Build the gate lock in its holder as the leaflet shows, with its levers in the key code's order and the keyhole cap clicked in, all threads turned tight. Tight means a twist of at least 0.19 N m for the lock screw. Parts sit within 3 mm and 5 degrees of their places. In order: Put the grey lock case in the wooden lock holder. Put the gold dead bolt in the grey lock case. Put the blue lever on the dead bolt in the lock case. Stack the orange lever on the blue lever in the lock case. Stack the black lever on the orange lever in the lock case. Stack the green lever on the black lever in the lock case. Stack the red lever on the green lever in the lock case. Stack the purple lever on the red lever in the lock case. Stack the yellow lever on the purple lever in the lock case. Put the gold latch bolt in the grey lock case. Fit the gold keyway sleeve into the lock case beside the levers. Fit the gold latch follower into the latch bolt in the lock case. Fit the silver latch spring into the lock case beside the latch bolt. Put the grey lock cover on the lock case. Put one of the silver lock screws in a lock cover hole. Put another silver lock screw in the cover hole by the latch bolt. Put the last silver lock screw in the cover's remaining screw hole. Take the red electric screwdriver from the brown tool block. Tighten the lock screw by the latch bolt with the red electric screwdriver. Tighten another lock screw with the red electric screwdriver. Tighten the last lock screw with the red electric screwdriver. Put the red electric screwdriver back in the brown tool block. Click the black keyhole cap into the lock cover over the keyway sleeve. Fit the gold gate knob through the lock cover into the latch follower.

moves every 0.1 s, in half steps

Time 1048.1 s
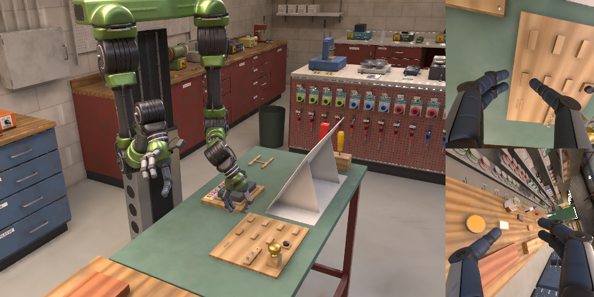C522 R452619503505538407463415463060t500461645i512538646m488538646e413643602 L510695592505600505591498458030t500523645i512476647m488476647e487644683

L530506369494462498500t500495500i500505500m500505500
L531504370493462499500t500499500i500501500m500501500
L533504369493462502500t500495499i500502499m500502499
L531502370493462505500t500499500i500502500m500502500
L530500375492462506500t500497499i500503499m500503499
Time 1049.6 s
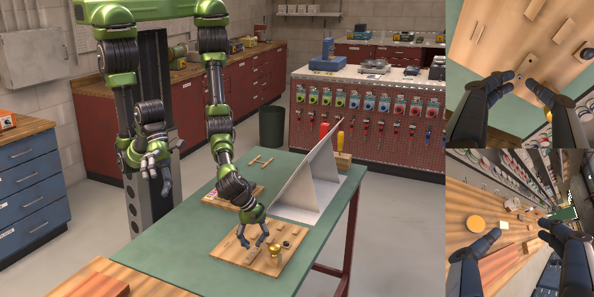C522 R452619503505538407463415463060t500461645i512538646m488538646e413643602 L520703550500600500600500499018t500518646i512483647m488483647e493628634

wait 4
L500498506
hold
hold
hold
L500512503
L500524503
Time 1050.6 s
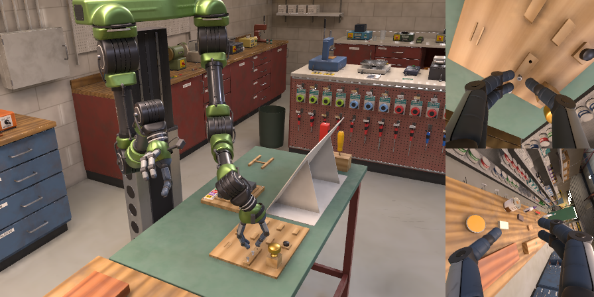C522 R452619503505538407463415463060t500461645i512538646m488538646e413643602 L520703550500600500600500499018t500518646i512483647m488483647e493628634

L500534503
L502534504499498502500
L500526503
hold
L499504504500500500500
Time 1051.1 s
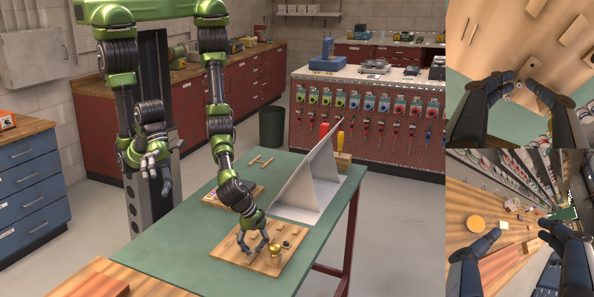C522 R452619503505538407463415463060t500461645i512538646m488538646e413643602 L520709550500600500600500500018t500518646i512483647m488483647e493627632

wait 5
Lt500499500m500501500
hold
hold
Lt500499500m500501500
Lm500501500
Lt500499500
Lm500501500
Lt500499500m500501500
Lm500501500
Lt500499500m500501500
Lm500501500
Lt500499500m500501500
Lm500501500
Lt500499500m500501500
Lm500501500
Lt500499500m500501500
Lm500501500
Lt500499500m500501500
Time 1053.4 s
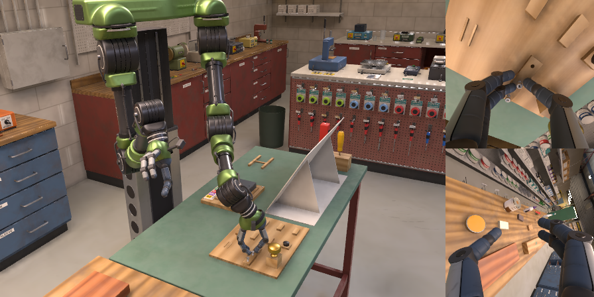C522 R452619503505538407463415463060t500461645i512538646m488538646e413643602 L520709550500600500600500500012t500514645i512483647m488487646e493627632

Lt500499500m500501500
Lm500501500
Lt500499500m500501500
Lt500499500m500501500
Lm500501500
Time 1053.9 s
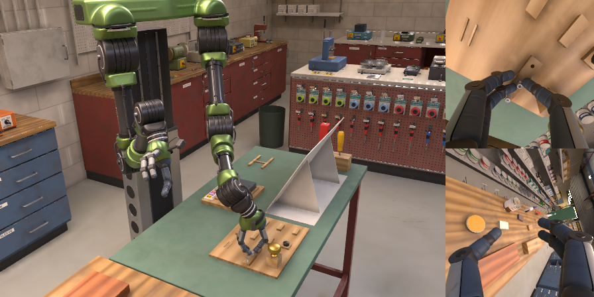C522 R452619503505538407463415463060t500461645i512538646m488538646e413643602 L520709550500600500600500500010t500513645i512483647m488488646e493627632

Lt500498500
Lm500501500
hold
hold
Lt500498500
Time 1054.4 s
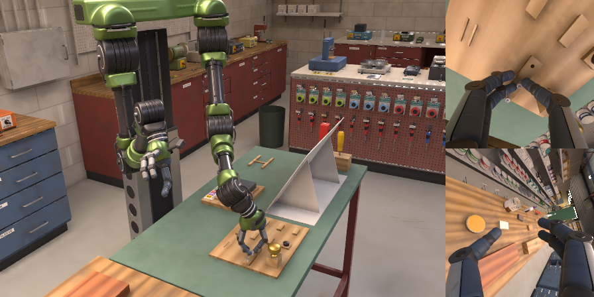C522 R452619503505538407463415463060t500461645i512538646m488538646e413643602 L520709550500600500600500500009t500512646i512483647m488488647e493627632

Lm500501500
hold
hold
L500494503m500501500
L499488504
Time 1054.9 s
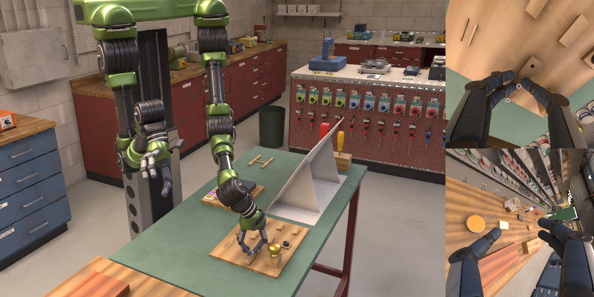C522 R452619503505538407463415463060t500461645i512538646m488538646e413643602 L520709550500600500600500500008t500511646i512483647m488488647e493627632

L499482504
L499476504
L500472503
L500468503
L501464508
